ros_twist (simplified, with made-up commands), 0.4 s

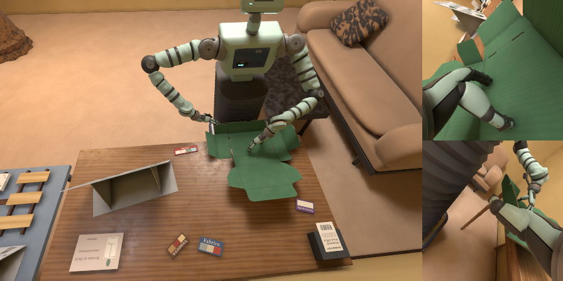R 278 -255 775, 3 15 -99, 24 96 15, 44, tips 51 68 52, 22 120 81, 4 128 86. L 457 19 779, 2 -2 -100, -43 90 -2, 81, tips 14 6 103, 18 -89 104, 3 -89 105. Base. Camera 1025 -322 1769, -54 7 -84, 10 99 2

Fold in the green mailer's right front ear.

right_twist: {linear: {x: 0.130, y: -0.003, z: 0.050}, angular: {x: -0.02, y: 0.01, z: 0.09}}
right_gripper: {position: 0.044}
right_thumb: {thumb_x: 0.000, thumb_y: 0.000, thumb_z: 0.000}
right_index: {index_x: 0.000, index_y: 0.000, index_z: 0.000}
right_middle: {middle_x: 0.000, middle_y: 0.000, middle_z: 0.000}
left_twist: {linear: {x: 0.000, y: 0.000, z: 0.000}, angular: {x: 0.00, y: 0.00, z: 0.00}}
left_gripper: {position: 0.080}
left_thumb: {thumb_x: 0.000, thumb_y: 0.000, thumb_z: 0.000}
left_index: {index_x: 0.000, index_y: 0.000, index_z: 0.000}
left_middle: {middle_x: 0.000, middle_y: 0.000, middle_z: 0.000}
cmd_vel: {linear: {x: 0.000, y: 0.000}, angular: {z: 0.000}}
